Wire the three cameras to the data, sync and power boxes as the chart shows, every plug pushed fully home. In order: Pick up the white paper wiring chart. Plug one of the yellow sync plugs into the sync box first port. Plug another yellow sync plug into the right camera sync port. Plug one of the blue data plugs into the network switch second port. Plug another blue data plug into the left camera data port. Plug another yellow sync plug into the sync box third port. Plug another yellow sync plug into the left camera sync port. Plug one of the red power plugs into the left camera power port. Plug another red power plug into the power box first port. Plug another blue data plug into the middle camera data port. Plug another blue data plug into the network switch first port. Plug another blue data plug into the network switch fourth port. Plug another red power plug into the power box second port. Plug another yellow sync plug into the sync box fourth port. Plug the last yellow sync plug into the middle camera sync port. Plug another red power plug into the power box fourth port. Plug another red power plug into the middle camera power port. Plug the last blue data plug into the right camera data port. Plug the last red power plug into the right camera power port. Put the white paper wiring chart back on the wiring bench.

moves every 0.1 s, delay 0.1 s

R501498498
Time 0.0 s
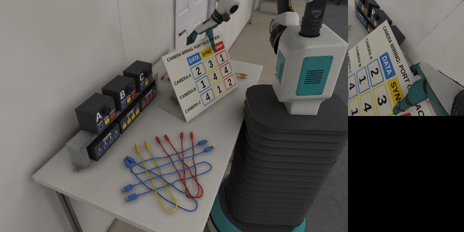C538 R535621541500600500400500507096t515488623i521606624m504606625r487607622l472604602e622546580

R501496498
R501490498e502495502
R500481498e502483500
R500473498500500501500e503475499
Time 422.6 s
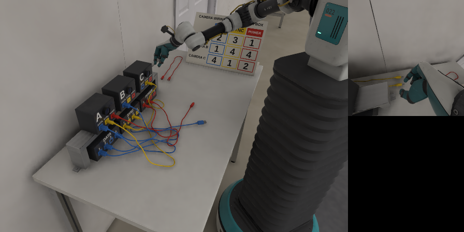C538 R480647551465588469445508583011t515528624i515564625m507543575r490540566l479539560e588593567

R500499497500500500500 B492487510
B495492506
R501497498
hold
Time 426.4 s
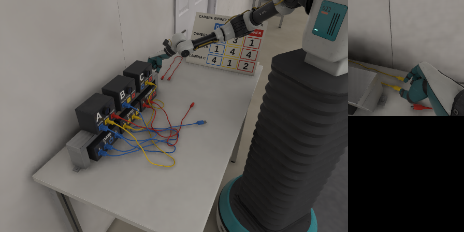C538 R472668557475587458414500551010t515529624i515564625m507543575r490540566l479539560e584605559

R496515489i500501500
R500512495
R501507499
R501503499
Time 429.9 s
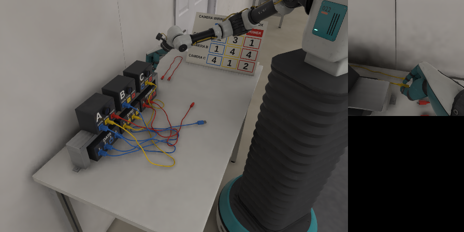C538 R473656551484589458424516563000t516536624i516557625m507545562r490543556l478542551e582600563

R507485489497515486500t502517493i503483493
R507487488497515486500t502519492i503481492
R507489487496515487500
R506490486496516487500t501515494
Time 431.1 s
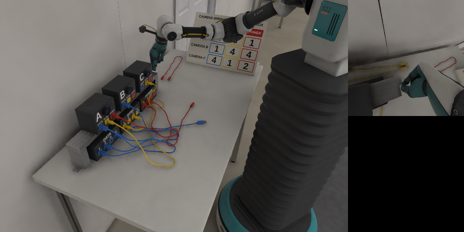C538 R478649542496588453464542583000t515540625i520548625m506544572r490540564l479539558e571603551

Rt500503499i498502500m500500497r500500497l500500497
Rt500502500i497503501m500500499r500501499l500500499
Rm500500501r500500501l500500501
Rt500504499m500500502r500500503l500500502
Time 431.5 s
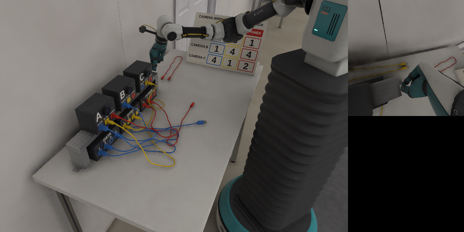C538 R478649542496588454464542583000t514540625i517552626m506544571r490541563l479539557e571603551

Rt501507498i501496499m500500501r500500501l500500501
Rt501506498m500500499r500500499l500500499
Rm500500498r500501498
hold
Rm500500498r500500499l500500499
Rr500500499
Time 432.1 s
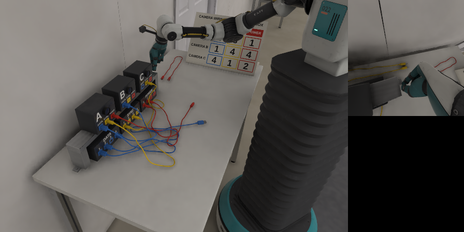C538 R478649542496588454464542583000t514541625i517552626m506544569r490541562l478539556e571603551

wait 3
Rt501504498
hold
hold
R501499503501496502500t501504499i501497499
R501500507502492504500t500498499i500504500m500500502r500500501l501500501
R501500512502488507500t500489500i498515502m500500504r500500502l501500502
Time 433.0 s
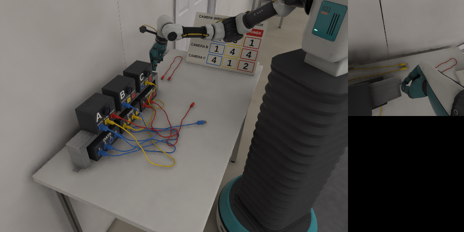C538 R478649544496589455459540582000t514540624i518551626m506544569r490541562l478539556e572603553

R501499515502485508500t500486500i498520502m500500505l500500504
R501498518503483510500t500489500i498514500r500500502l500500502
R501497519503483510500i499507498r500500502l500500502
R500497519502483511500t501499500
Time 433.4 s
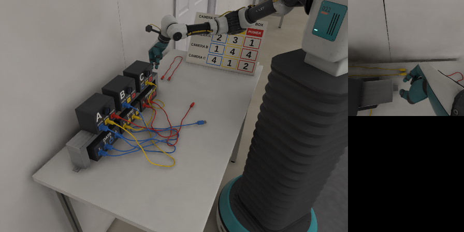C538 R478649551495590457438531572013t514527624i516565627m506544574r490541564l479539559e578596563

R499497518502484511500
R499498517502484512500t500501500r500499501
R499499515502484513500t500501500
R499501514501485514500
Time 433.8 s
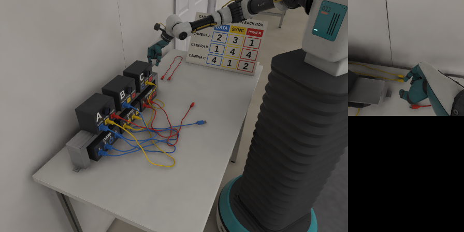C538 R477649558491590458419518556013t515527624i516566626m506544574r490540566l479539560e582585572

R498504511501487514500
R496513503501490513500
R495522495501492511500
R495527488500496507500
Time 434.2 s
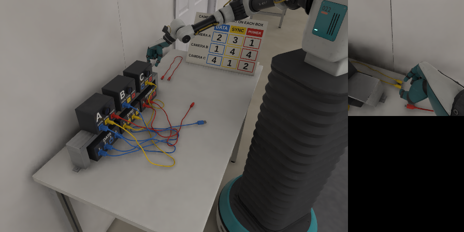C538 R474656560481588456409501542013t515528624i516567626m506544574r490540566l479539560e584589572

R495525486t500501500
R497516489
hold
hold
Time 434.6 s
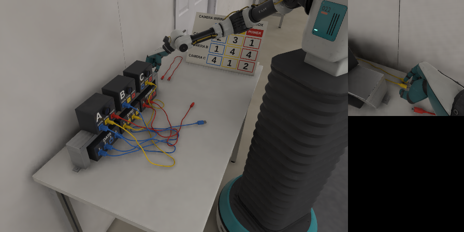C538 R473662556480588456409500542012t515528624i516567626m506544574r490540566l479539560e584599565

R501498500500500500500
hold
hold
hold
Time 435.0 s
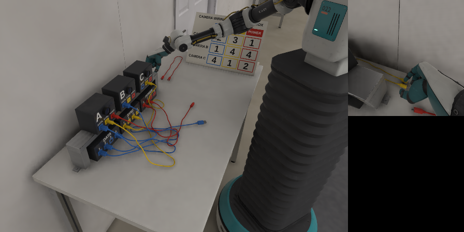C538 R473662557480588456409500542012t515528624i516567626m506544574r490540566l479539560e584599565

R492509494t500504500i500496500
R483519490
R481524486
R485520489t500503499i500496499l500500499
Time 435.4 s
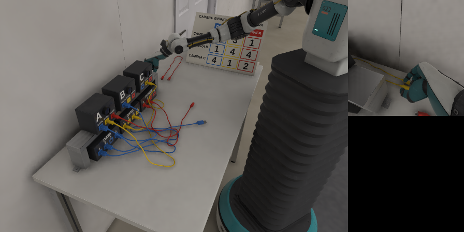C538 R468668554480587456409500542007t515532624i516563626m506544574r490540566l479539560e578605555

R493516493t500501500i500499500l500499500
R499511497t501505499i501494498m500500499r500500499l500500499
R502507499t501511497i502488496m500500497r500500497l501500497
R502503500t500498501i500502501m500499500r500501500l501500500
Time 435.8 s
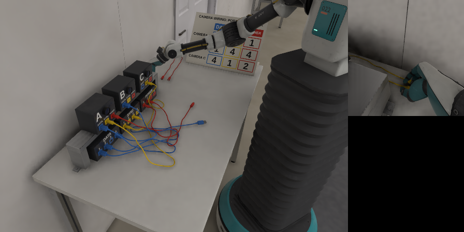C538 R465674553480588456409500542000t516539622i517554623m506544572r490540564l479539558e574608548

Rt500502500i500499500m500499500r500501500l501500500
Rm500500497r500501498l500501498
Rt499495501i499504501m500500501r500500501l500500501
Rt499494502
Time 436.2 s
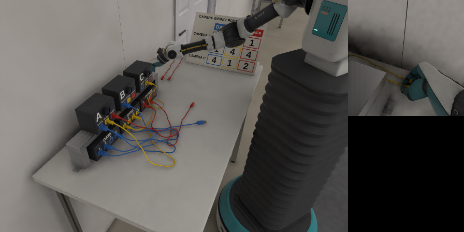C538 R465675553480588456409500542000t516537623i516559625m506543573r491540565l479539558e573608548

Rt499493502m500500502l500500502
Rt498494501i499502500m500500501l500500501
Rt498494501
Rt498503500i500495500
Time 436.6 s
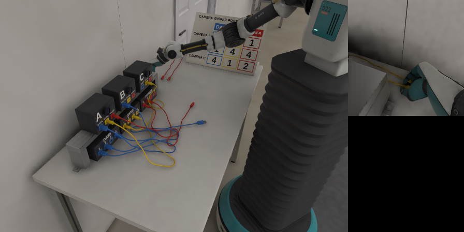C538 R465674553480588456409500542004t516533624i515561625m506543575r491540566l479539560e573608548

Rt499504500i500496500
Rt499505500i500495500
Rt500506500i501495500
Rt499506500
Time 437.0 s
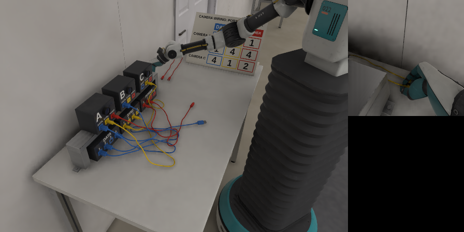C538 R466674553480588456409500542000t516536625i516556626m506543575r491540566l479539560e573608548

Rt499506500i501495500
Rt499506497i500495498m500500499
Rt500516494i502485495m500500497r499500497l500500498
Rt501523491i504478491
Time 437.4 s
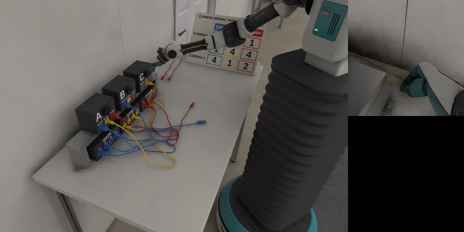C538 R465674553480588456409500542000t516539625i516553626m506543573r490540565l479539559e573608548

Rt501523491i504478491m500500497r500500497l501500497
Rm500500497r500500497l501501497
Rt501517494i503485494m500500497
Rt500510497i501492497m500500497r500500497l500500498
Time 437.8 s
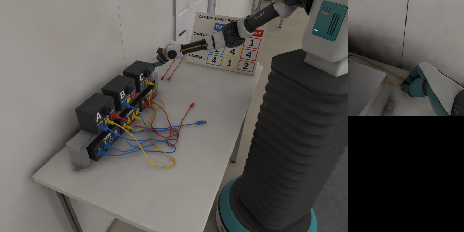C538 R465674553480588456409500542000t515542624i517550625m506543569r490540561l479540556e573608548

Rt500508498i501494498m500500497r500501498l500500498
Rm500501499r500501499l500500499
Rr500501501
Rm500500502l500500501
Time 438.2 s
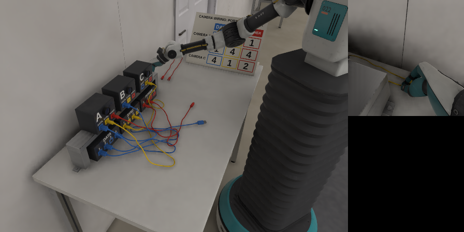C538 R465674553480588456409500542000t515541625i517551625m506544567r490541560l479540554e573608548

hold
R506500499500502500500
R512500499500505500500
R519500499501509499500t501510497i502492497
R524500498500512499500t501511496i502490496
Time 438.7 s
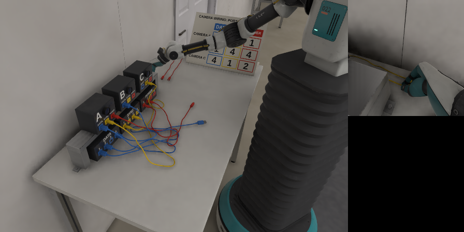C538 R468674553477588458412500547000t515541625i517551626m506544569r490541561l478540555e579609551

R527500496500515500500t501512496i502489496m500500499
R526500494500515500500t501513495i501488495r500500499
R525500491500515500500t501507498i500493498
R523500489500515500500t502508497i501491497
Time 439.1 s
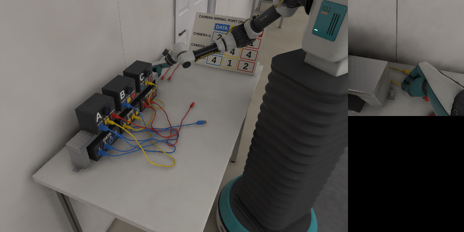C538 R477674551470588463423500564000t513543624i517551625m506544568r490541560l478540555e590612555

R522500488500515500500t502508497i501492497
R520500488500516500500t503509497i502490496
R519500489499516500500t503511496i502489496
R518500489499516500500t503515496i502488495l500500499
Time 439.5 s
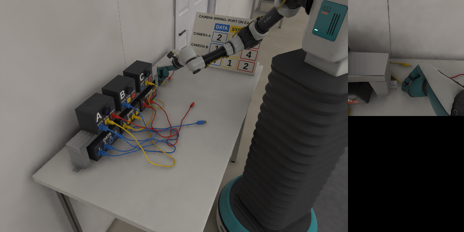C538 R485674547462588470438500578000t513541625i517550625m506544568r490541560l478540555e597615555

R517500488500516500500t503516495i502487495m500500499
R516500488500517500500t503518495i502486495r500501499
R515500488500517499500t504519494i503485494m500501498l501501499
R514500489500517499500t504520494i502483493r500501498
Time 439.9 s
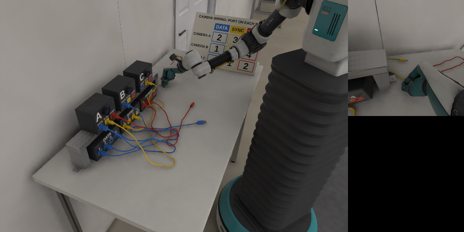C538 R490674544457587478454500589000t513542625i518550625m506544567r490542560l478540554e601620550

R513500488500517500500t504520493i502481492m500501498l500501499
R513501489500518500500t503501499i500501500m500499502r500499502l500499501
R512501489500517500500i499500500m500499505r500498504l500499503
R511500489500517499500t503505498i500495498m500499506r500498505l501499504
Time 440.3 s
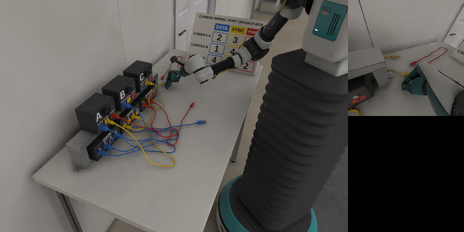C538 R495674541453587488476500597000t513543625i517553626m506544567r490542560l478540554e602625541

R511500488500517499500t502507497i501491497m500501500r499500500l501500500
R510500488501518500500t501504498i501494498m500500498l500500499
R510500488501517500500m500500498r500501498
R510499489500517500500
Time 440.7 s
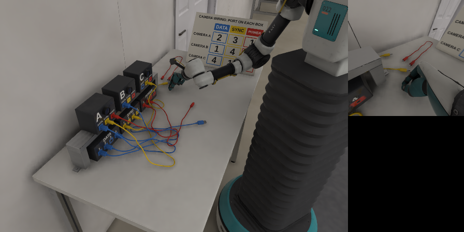C538 R500674537452588501502500600000t514542624i517552626m506544568r490541561l478540555e600629530

R511499489500517500500
R511500489500517500500i501496499
R511500487500517500500
R511499488500517499500
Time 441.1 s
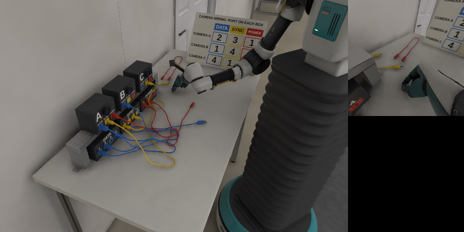C538 R503674533453587510522500598000t514542624i517553626m506544568r490541561l478540555e598631521

R511499488500517499500
R511499488500516500500t501504498
R511499487500516500500
R511499487500517500500t501504498
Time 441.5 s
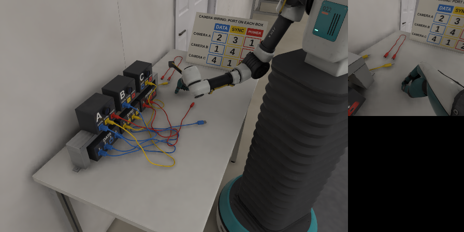C538 R508674529456588521543500590000t514541624i517552626m506544568r490541561l478540555e595631513

R509499490500513500500t501504499i501497499
R505499495501507500500
Rt501504499
hold
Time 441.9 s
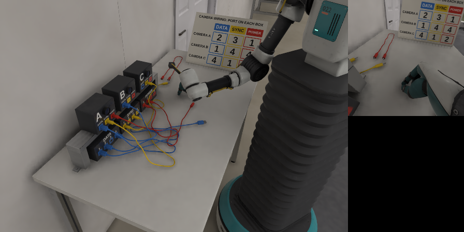C538 R510674526460587527556500583000t514541624i518552626m506544568r490541561l478540555e592631509

hold
R501493500
R500487502500499500500
R497478515500492500500
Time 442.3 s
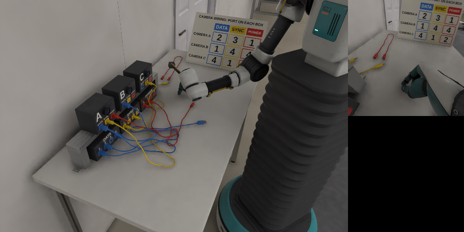C538 R510672527460588527556500583000t514541624i518552626m506544568r490541561l478540555e592631510

R494473529500485500500t501503498
R493473534500481500500
R494478527500481500500
R497486515500487500500i500498499
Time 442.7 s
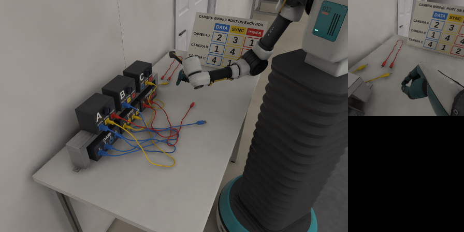C538 R508663538455588517536500593000t514541623i518552626m506544568r490541561l478540555e596629526

hold
Ri500498499
hold
hold
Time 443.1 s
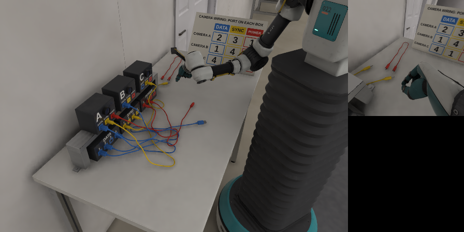C538 R507662539454588515531500595000t514541623i518552625m506544568r490541561l478540555e597629530

hold
hold
R500499500
R500499500
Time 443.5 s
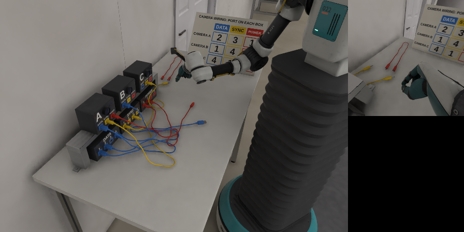C538 R507662539454588515531500595000t514541623i518552625m506544568r490541561l478540555e597629530

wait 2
Rt501502500
Rt501499501i499505502
Rt500484503i498525503m500500502r500500501
Rt498462503i498538502m500500504r500500502l501500501
Rt501456501i499545497m500500505r500498503l501499502
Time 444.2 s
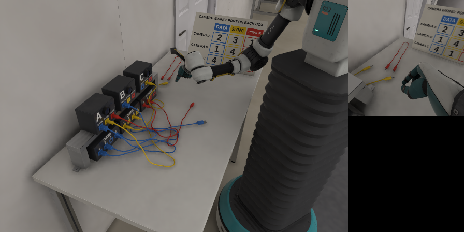C538 R507662539454588515531500595020t513525627i516575629m506544570r490541562l479540555e597629530

Rt502464497i500529496m500499503r500498503l501499503
Rt502478495i500517495m500500502r500499503
Rl500500502
Rt500496499
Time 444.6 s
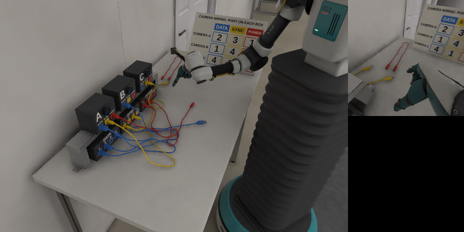C538 R507662539454588515531500595070t515489623i516604624m506543574r490539565l479539558e597629530

Rl500500501
Rt500507501i499494502
R500495504500497501500t500516501i499481498
R499492510501492502500t500516499
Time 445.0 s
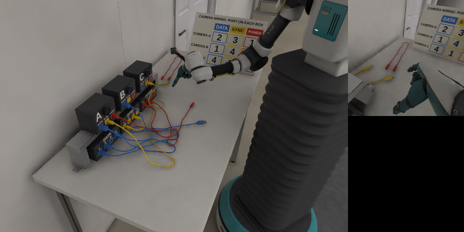C538 R507661540453587514529500596055t515498624i515592624m506543574r490540566l479539559e598628531

R499487517501488502500t500513494i500486491
R499485521501485502500t500513487i501487485
R497484523501483502500t501511485i501489487
R495487523501482501500t501512489i501490493
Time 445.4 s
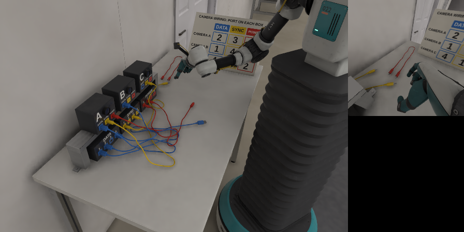C538 R506657547449586507512499599032t516513612i516577609m506543574r490540566l479539559e602621548

R489500517500485500500t501512494i501491498
R483515510499490500500t501510498i501495500
R481525503499495500500t501508499i501495500
R482525499t500499500i500499500
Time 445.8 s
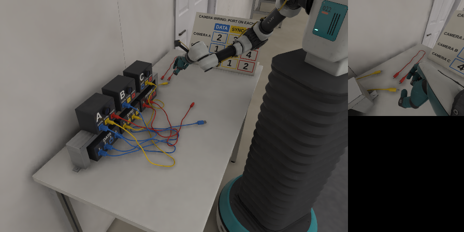C538 R500661553449586498496500600016t517526606i517569608m506543574r490540566l479539559e601616555

R488517497t500498499i501496498m500500499r500501499l500501499
Rt501500500i500497500m500500501r500501500l500500501
Rt500503500m500500501l500500501
Rt500504500m500500501l500500501
